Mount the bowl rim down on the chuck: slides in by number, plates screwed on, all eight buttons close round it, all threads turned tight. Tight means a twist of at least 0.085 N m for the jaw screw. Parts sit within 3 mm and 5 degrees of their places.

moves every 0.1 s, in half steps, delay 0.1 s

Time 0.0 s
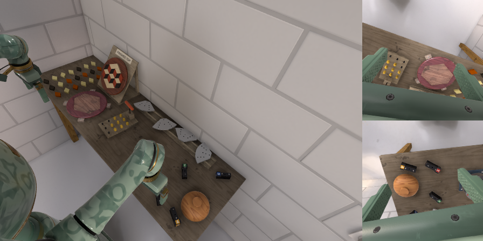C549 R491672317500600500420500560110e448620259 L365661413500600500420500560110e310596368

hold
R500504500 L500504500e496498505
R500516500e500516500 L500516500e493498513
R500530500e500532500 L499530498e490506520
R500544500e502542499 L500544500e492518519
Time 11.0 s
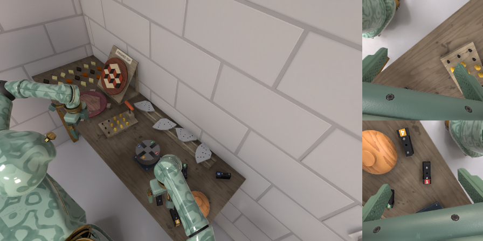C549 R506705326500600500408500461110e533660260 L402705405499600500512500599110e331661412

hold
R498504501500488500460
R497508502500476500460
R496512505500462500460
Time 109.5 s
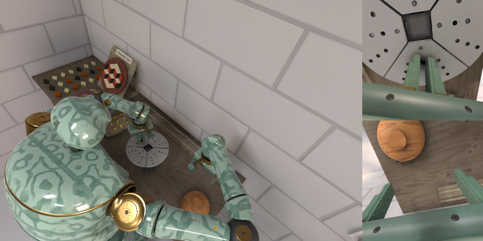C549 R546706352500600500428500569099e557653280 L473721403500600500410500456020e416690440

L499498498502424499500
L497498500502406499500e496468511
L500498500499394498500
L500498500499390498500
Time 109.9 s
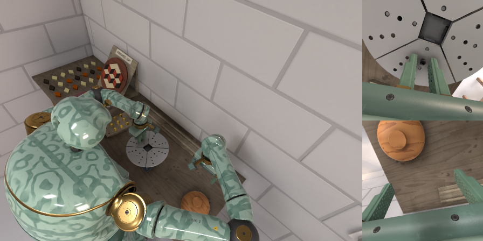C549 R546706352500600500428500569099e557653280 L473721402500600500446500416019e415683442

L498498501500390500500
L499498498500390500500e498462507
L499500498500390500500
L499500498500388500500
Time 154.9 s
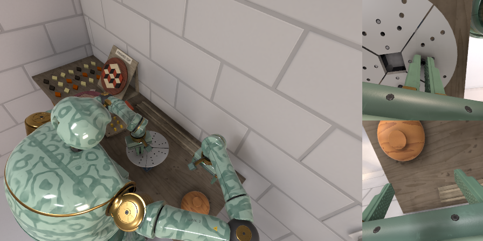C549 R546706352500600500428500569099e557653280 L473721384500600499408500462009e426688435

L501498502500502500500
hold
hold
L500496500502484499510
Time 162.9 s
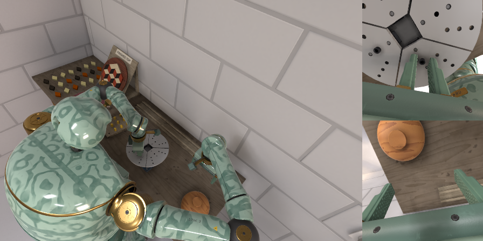C549 R546706352500600500428500569099e557653280 L473721384500600500516500401019e426672439

L499500498500386500500
L499498498500386500500
L499498498500386500500
L498500501500384500500e501456494
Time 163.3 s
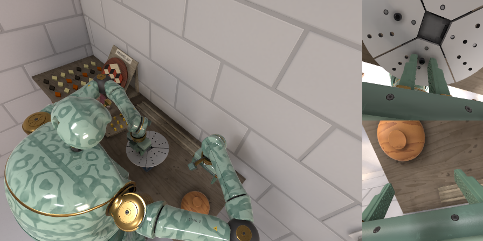C549 R546706352500600500428500569099e557653280 L473721384500600500585500447019e426662439

L498500501502384499500
L499498498502386499500
L499498498500386500500
L500498500500386500500
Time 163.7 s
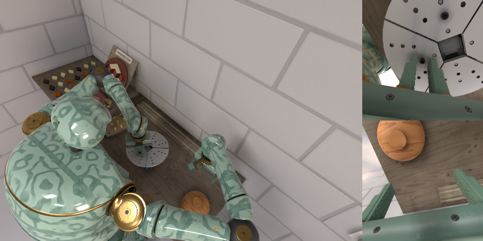C549 R546706352500600500428500569099e557653280 L473721384500600500595500530019e426652437

L500498500500386500500e502458486
L499498498500386500500
L497500500500386500500
L498498501500384500500
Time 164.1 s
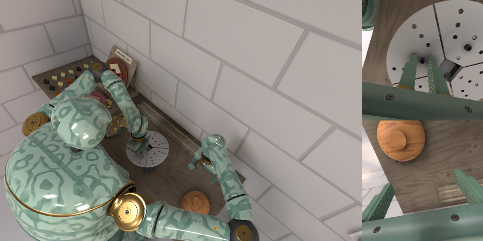C549 R546706352500600500428500569099e557653280 L473721384500600500539500592019e427642434

L500498500500384500500
L499500498500386500500
L497500500502386499500
L498498501502390499500
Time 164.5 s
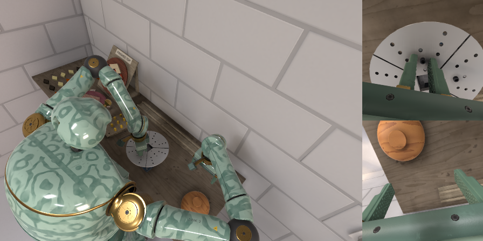C549 R546706352500600500428500569099e557653280 L473721384499600499455500589019e427631428

L500498500500410500500
L500498500500438500490
L499500498500482500500
L499500498499520498485
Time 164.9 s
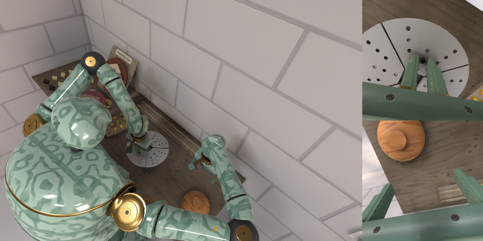C549 R546706352500600500428500569099e557653280 L473721384499600500414500551009e428623421

L499500498499552498500
L499500498500576500500
L500500500500594500500
L500500500498604501500
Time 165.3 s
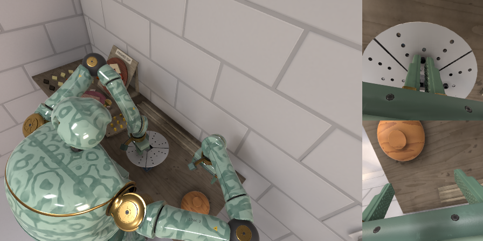C549 R546706352500600500428500569099e557653280 L473721384500600500443500582009e428627425

L500500500500608500500
L499500498500608500500
L499500498500608500500
L500500500500608500500
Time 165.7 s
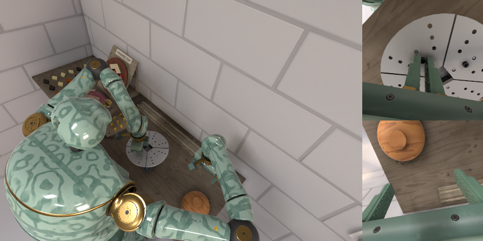C549 R546706352500600500428500569099e557653280 L473721384500600499520501598009e427637432

L500500500500608500500
L500500500500608500500
L500500500500608500500e498552517
L500500500500608500500
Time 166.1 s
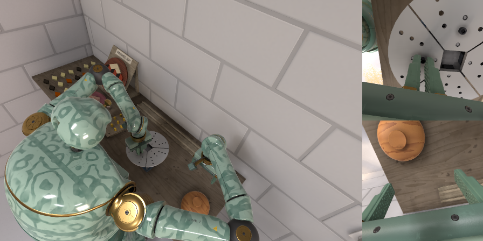C549 R546706352500600500428500569099e557653280 L473721384500600499585500553009e426647436

L500498500500608500500
L501498502500610500500
L501498502500610500500
L501500502502608499500
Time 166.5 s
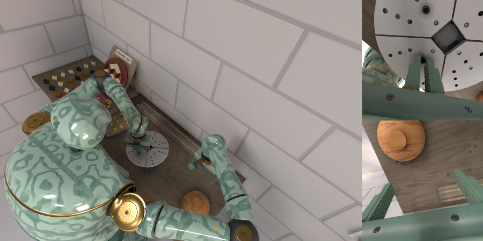C549 R546706352500600500428500569099e557653280 L472721384499600499597500474009e426657438

L503500500500608497500e500548503
L503498500499608498500
L503498500500608500500
L503498500502608499500e502546496
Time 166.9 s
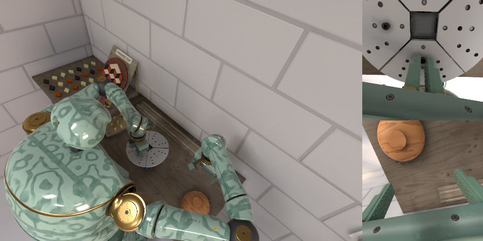C549 R546706352500600500428500569099e557653280 L472721384499600499548499412009e426667439

L503498500500608497500
L503498500499610498500
L503498500499608498500
L503498500500608500500e503548490
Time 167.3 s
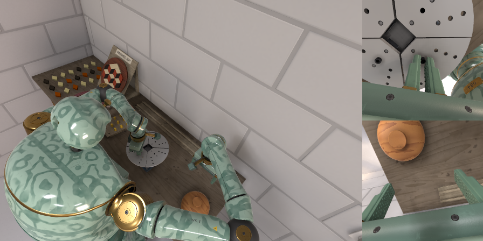C549 R546706352500600500428500569099e557653280 L472721384500600499468499405009e426676438

L502498499502608499500
L502498499500608497500
L502498499499608498500
L502498499500606500500
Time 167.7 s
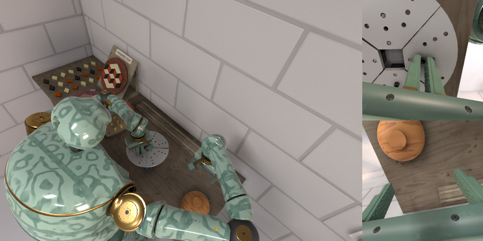C549 R546706352500600500428500569099e557653280 L473721385500600500409500458009e426686436

L502498499500586500500e503534485
L502498499500560500500
L502498499500532500500
hold
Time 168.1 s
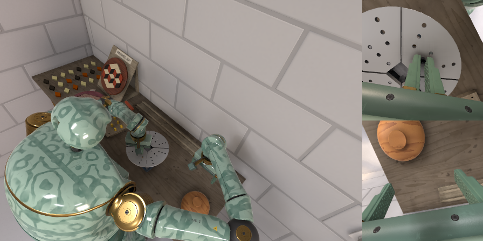C549 R546706352500600500428500569099e557653280 L473721385500600500401500513009e426693433

hold
L500498497500484497510
L500498497500464497500
L500498497500440500500
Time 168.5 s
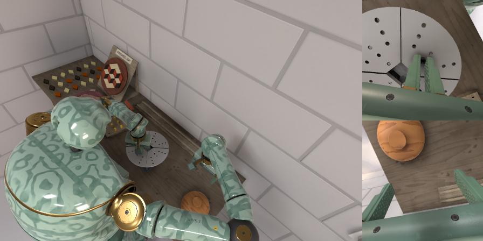C549 R546706352500600500428500569099e557653280 L473721385501600500400501507019e426693433

L500498500500420500500
L497500500500402500500e497468512
L499500498500390500500
L499498498500386500500
